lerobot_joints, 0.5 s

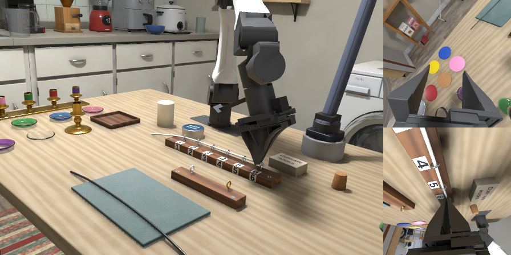R joints 55 8 116 38 75 -39, 239 -14 38, -4 40 -91, -99 -10 0, 2. L joints -25 -34 140 30 60 107, 359 305 176, 75 -20 -63, -61 -57 -55, 75. Camera 800 411 326, -63 -71 -31, -76 65 5
{"right_j1.pos": 54.8, "right_j2.pos": 7.5, "right_j3.pos": 116.0, "right_j4.pos": 38.1, "right_j5.pos": 74.7, "right_j6.pos": -38.5, "right_grip.pos": 3, "left_j1.pos": -25.1, "left_j2.pos": -33.6, "left_j3.pos": 140.2, "left_j4.pos": 29.9, "left_j5.pos": 59.8, "left_j6.pos": 107.4, "left_grip.pos": 100}

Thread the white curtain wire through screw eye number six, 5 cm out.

{"right_j1.pos": 54.8, "right_j2.pos": 7.5, "right_j3.pos": 116.0, "right_j4.pos": 38.2, "right_j5.pos": 74.4, "right_j6.pos": -38.8, "right_grip.pos": 23, "left_j1.pos": -25.1, "left_j2.pos": -33.6, "left_j3.pos": 140.2, "left_j4.pos": 29.9, "left_j5.pos": 59.8, "left_j6.pos": 107.4, "left_grip.pos": 100}
